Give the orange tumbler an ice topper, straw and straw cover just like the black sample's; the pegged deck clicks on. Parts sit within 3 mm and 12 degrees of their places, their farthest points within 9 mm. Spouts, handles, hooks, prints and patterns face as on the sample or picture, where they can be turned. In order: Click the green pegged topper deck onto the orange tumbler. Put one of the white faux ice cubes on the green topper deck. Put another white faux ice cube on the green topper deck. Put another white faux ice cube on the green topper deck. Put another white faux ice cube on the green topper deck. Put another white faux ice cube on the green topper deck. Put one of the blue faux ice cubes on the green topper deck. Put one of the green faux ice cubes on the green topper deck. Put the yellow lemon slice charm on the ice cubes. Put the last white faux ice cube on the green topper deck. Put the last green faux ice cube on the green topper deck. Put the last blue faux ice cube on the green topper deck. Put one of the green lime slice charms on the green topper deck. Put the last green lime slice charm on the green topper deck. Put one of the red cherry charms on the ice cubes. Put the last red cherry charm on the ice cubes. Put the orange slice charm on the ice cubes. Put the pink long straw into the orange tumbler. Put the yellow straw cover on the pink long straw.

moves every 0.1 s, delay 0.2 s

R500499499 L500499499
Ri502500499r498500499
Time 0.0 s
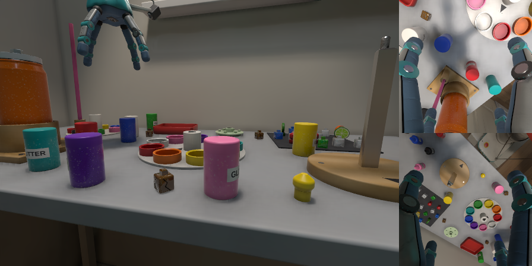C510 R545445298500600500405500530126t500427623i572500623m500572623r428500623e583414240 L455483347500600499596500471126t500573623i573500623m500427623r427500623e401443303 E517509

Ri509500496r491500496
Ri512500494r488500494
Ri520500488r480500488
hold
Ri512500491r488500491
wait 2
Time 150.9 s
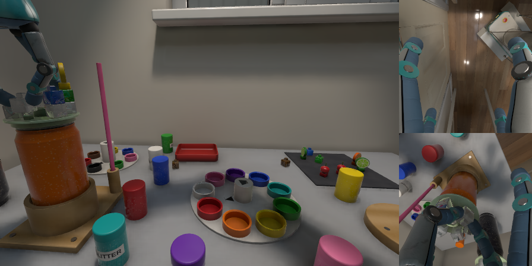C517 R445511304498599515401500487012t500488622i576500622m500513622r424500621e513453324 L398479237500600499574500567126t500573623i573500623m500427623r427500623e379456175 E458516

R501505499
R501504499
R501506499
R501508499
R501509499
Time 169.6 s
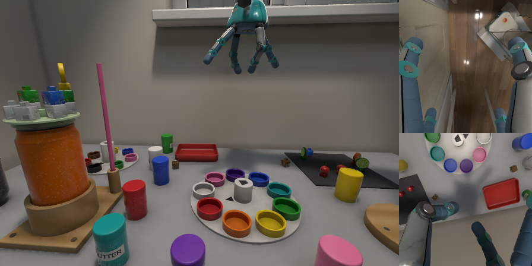C517 R528501357500600499457501591028t500479623i596500609m500521623r404500609e594454328 L398479237500600499574500567126t500573623i573500623m500427623r427500623e379456175 E458516

R541530518501510500500
R541529518501510500500
R540529518500509500500
R540529518500509500500
R540529517501510500500
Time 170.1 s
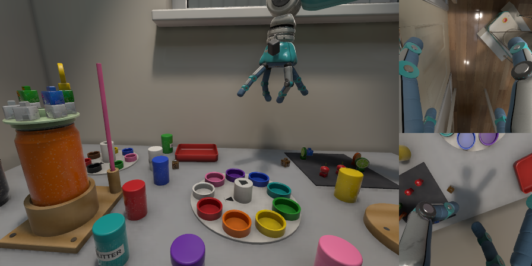C517 R550518367500600499475501597028t500479623i596500609m500521623r404500609e606458321 L398479237500600499574500567126t500573623i573500623m500427623r427500623e379456175 E458516

R541529517501510500500
R541529518500509500500
R539529517500509500500
R536529516501509500500
R531527514501508500500
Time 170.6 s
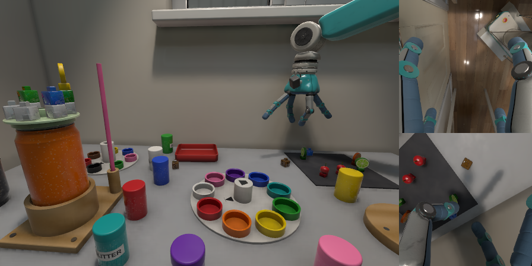C517 R573535377500600499493501600028t500479623i596500609m500521623r404500609e610460318 L398479237500600499574500567126t500573623i573500623m500427623r427500623e379456175 E458516

R524523510500506500500
R515517506500503500500
R506510502
R502504500
hold
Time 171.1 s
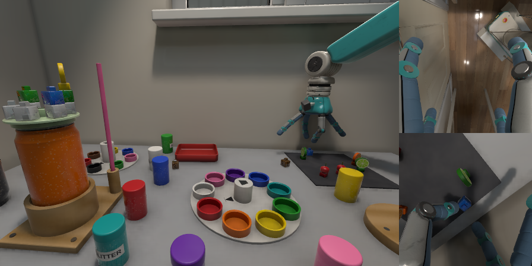C517 R588549384500600499506501600028t500479623i596500609m500521623r404500609e608463322 L398479237500600499574500567126t500573623i573500623m500427623r427500623e379456175 E458516

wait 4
R500499500
hold
hold
hold
R500501499
R500505499
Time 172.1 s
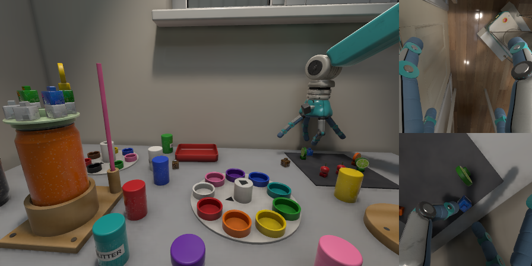C517 R588551384500600500506500600028t500479623i596500609m500521623r404500609e608464322 L398479237500600499574500567126t500573623i573500623m500427623r427500623e379456175 E458516

R501511499500501500500
R501515499
R501515500
R501512500501500500500
R501506499
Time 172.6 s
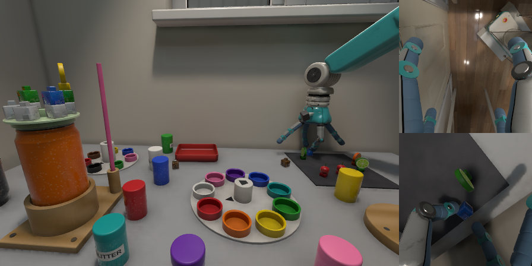C517 R588556384500600499507501600028t500479623i596500609m500521623r404500609e607465323 L398479237500600499574500567126t500573623i573500623m500427623r427500623e379456175 E458516

hold
hold
Rt500504500m500496500
Rt500505500m500495500
R500499500t500505500
Rt500505500m500495500
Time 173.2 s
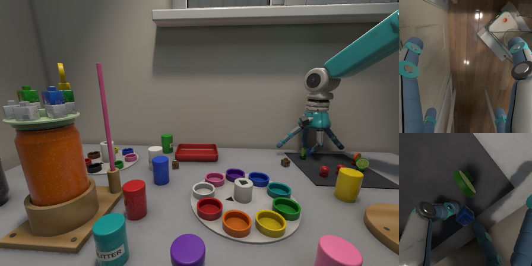C517 R589559384500600500506500600027t500480623i596500609m500520623r404500609e606467324 L398479237500600499574500567126t500573623i573500623m500427623r427500623e379456175 E458516

Rt500503500m500497500
Rt500506497i499500501m500491496r500500499
Rt500513492i497500503m500480488r502500502
Rt500520487i495500504m500471480r505500504
Rt500520487i495500504m500472480r506500505
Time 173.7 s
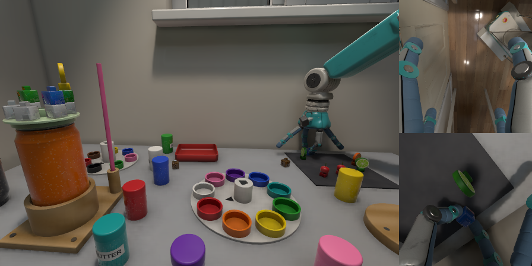C517 R589559384500600500507500600015t500486623i596500609m500515623r405500609e606467324 L398479237500600499574500567126t500573623i573500623m500427623r427500623e379456175 E458516

Ri495500504r506500505e498498501
R500500499i495500504r505500504
Ri494500504r504500503
hold
Ri494500504r502500501
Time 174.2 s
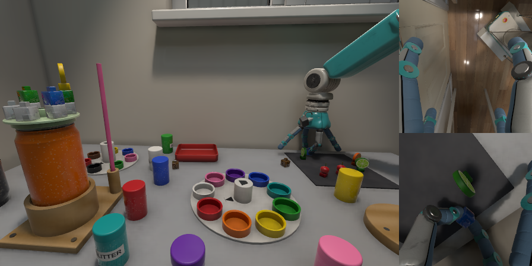C517 R588559384500600500506500600012t500488622i590500614m500513622r412500616e605466325 L398479237500600499574500567126t500573623i573500623m500427623r427500623e379456175 E458516

Ri494500503
R501498500
R501494500i495500503r503500502
R500489499i495500503r504500502
R496481497
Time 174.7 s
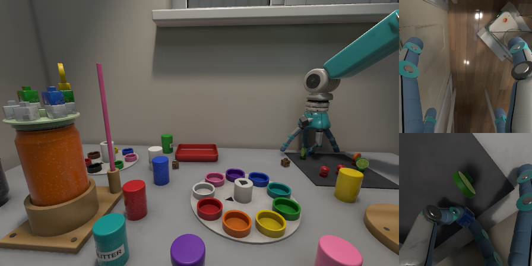C517 R589559384500600500506500600012t500488622i581500619m500513622r416500618e605466325 L398479237500600499574500567126t500573623i573500623m500427623r427500623e379456175 E458516

R492475496
R482472492i499500500r503500501
R473471487500499500500
R464473483r504500502
R458475481500499500500
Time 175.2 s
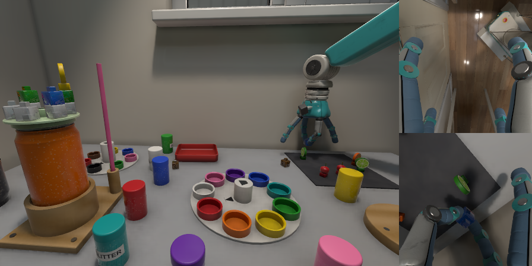C517 R584549382500600500506500600012t500488622i576500622m500513622r420500620e608463321 L398479237500600499574500567126t500573623i573500623m500427623r427500623e379456175 E458516

R456476481500499500500
R455477481500498500500
R455477480
R455477480500499500500
R455477480500499500500
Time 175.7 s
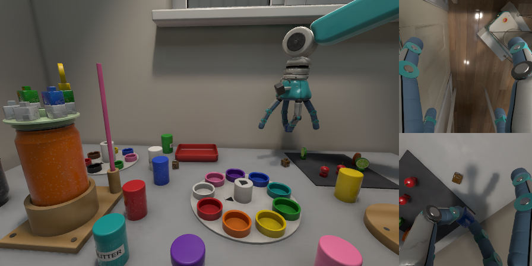C517 R561536372500600501504499600012t500488622i576500622m500513622r424500622e608460320 L398479237500600499574500567126t500573623i573500623m500427623r427500623e379456175 E458516

R456477480499499500500e482495513
R456476480499498500500e478493514
R456476481
R455477480500499501500
R455477480500499501500
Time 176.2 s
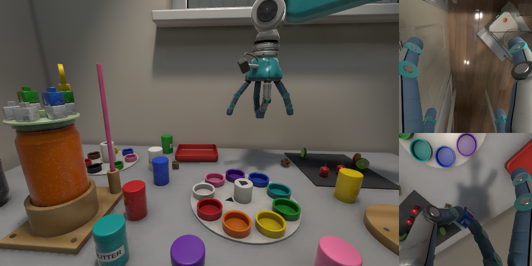C517 R536523361500600500501500600012t500488622i576500622m500513622r424500622e599458327 L398479237500600499574500567126t500573623i573500623m500427623r427500623e379456175 E458516

R456476480500498500500
R456476480
R455477480500499500500e462490510
R455477480500499501500e460487507
R456476480500498501500
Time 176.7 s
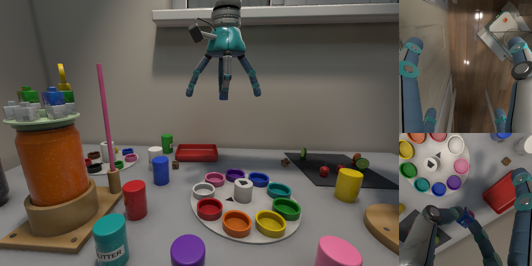C517 R511511350500600500499500600012t500488622i576500622m500513622r424500622e582455335 L398479237500600499574500567126t500573623i573500623m500427623r427500623e379456175 E458516

R456476480
R456477481500499500500
R456476480500498500500
R456476480
R456476480500499500500e454487488
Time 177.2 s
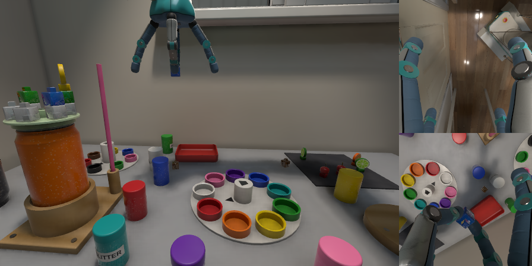C517 R486499339500600500496500600012t500488622i576500622m500513622r424500622e559449337 L398479237500600499574500567126t500573623i573500623m500427623r427500623e379456175 E458516

R456476480500499501500
R456476479500498501500
R456477480
R458480481500499500500
R464491483500498500500
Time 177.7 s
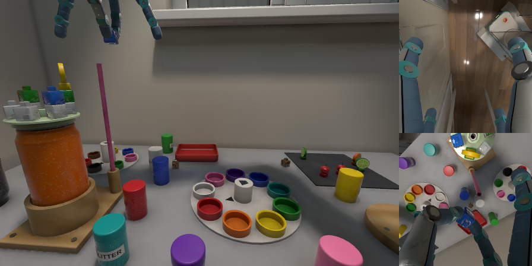C517 R461486329500600499493500600012t500488622i576500622m500513622r424500622e533443330 L398479237500600499574500567126t500573623i573500623m500427623r427500623e379456175 E458516

R473505487
R484522493
R492537497501499501500e495513505
R497543499
R500541499500499500500
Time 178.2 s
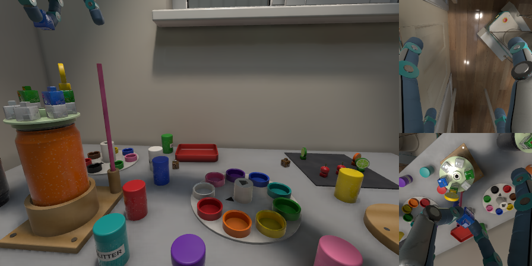C517 R443486321500600499491501600012t500488622i576500622m500513622r424500622e515445322 L398479237500600499574500567126t500573623i573500623m500427623r427500623e379456175 E458516

R501532500
R501521500
R501510499
R501503499
hold
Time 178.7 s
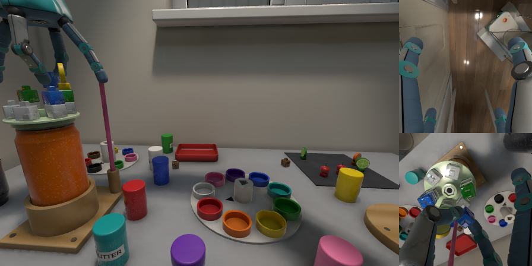C517 R442506321500600500490500599012t500488622i576500622m500513622r424500622e515453326 L398479237500600499574500567126t500573623i573500623m500427623r427500623e379456175 E458516

hold
hold
R501499498500499500500
R501500496500497500500
R502502496
R501503497
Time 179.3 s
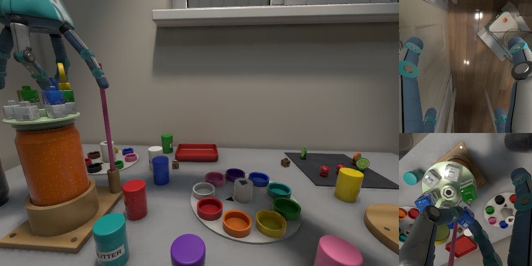C517 R442507321500600500489500599012t500488622i576500622m500513622r424500622e515453326 L398479237500600499574500567126t500573623i573500623m500427623r427500623e379456175 E458516

R501504499
R501505499
R501504500
R501505500
R500506499
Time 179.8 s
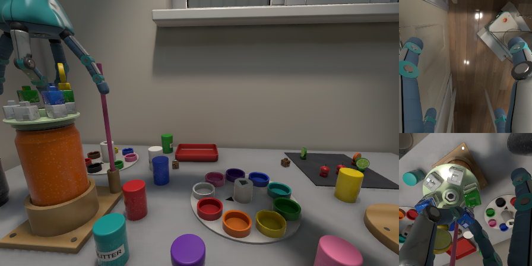C517 R443509320500600500487500599012t500488622i576500622m500513622r424500622e515454327 L398479237500600499574500567126t500573623i573500623m500427623r427500623e379456175 E458516

R500507499
R500509499
R500511500
R500499500500500500500
hold
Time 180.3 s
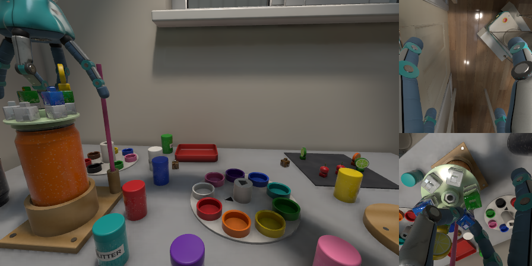C517 R442511320500600500487500599011t500489621i576500622m500513621r424500622e515455327 L398479237500600500574500567126t500573623i573500623m500427623r427500623e379456175 E458516

hold
hold
hold
hold
hold
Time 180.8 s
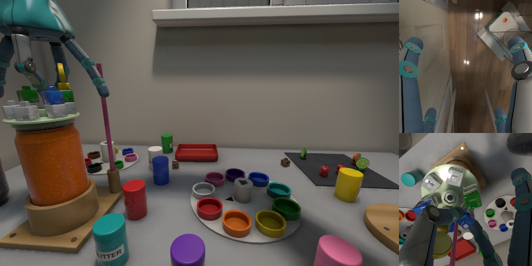C517 R442510320499600500487500599012t500488622i576500622m500513622r424500622e515455327 L398479237500600499574500567126t500573623i573500623m500427623r427500623e379456175 E458516

R501500499500499499500t500516490i499500500m500475484
R501499499t500507497m500489495
R500499500500500500500t500499500i501500500m500501500
Rt500498500i501500500m500502500
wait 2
R501499499
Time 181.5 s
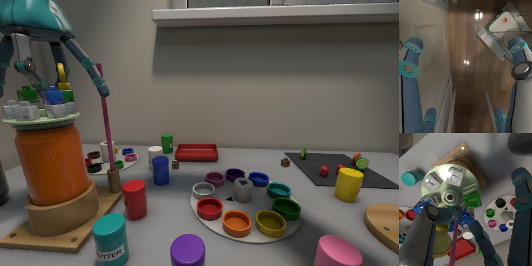C517 R443510320500600500487500599016t500486622i577500621m500515622r424500622e515455327 L398479237500600499574500567126t500573623i573500623m500427623r427500623e379456175 E458516

hold
R501496499
R501492499
R501483500
R500472499500499500500
R500462499500497500500t500499501i520500487m500501501r480500487
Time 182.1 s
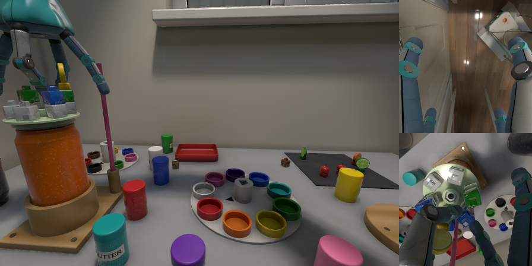C517 R443508320500600500487500599017t500486622i576500622m500516622r424500622e515455327 L398479237500600499574500567126t500573623i573500623m500427623r427500623e379456175 E458516

R501454499500496500500t500506497i518500489m500490495r482500489
R502450499500495500500t500501501i517500488m500499501r483500488
R502448499500493500500t500504499i506500495m500494498r494500495e496478485
R507456501500493500500t500509495i500500499m500486493r500500499e501480489
R515469505500493500500t500501500i502500498m500499500r498500498
